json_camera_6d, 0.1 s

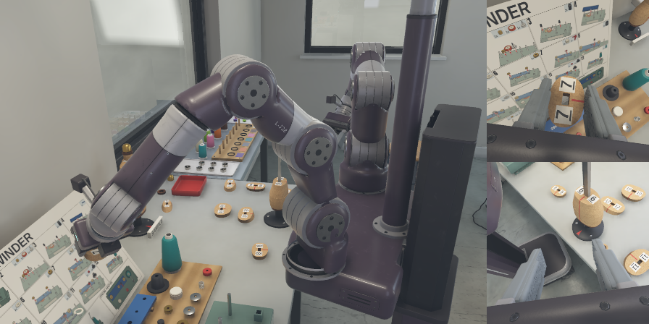R 269 -47 1394, -52 83 -22, -70 -26 67, 60. L -298 163 844, -45 42 79, 79 -24 57, 42. Base. Camera 756, -3 -91 -41
{"right": {"position": [0.269, -0.047, 1.394], "rotation": [-0.496, -0.499, -0.710, -0.696, -0.260, 0.669], "gripper": 0.060}, "left": {"position": [-0.298, 0.163, 0.844], "rotation": [-0.425, -0.877, 0.224, 0.787, -0.236, 0.570], "gripper": 0.042}, "base": [0.000, 0.000, 0.000]}

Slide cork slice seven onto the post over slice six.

{"right": {"position": [0.269, -0.047, 1.394], "rotation": [-0.495, -0.501, -0.710, -0.697, -0.260, 0.669], "gripper": 0.060}, "left": {"position": [-0.259, 0.136, 0.893], "rotation": [-0.383, -0.887, 0.259, 0.847, -0.225, 0.482], "gripper": 0.032}, "base": [0.000, 0.000, 0.000]}
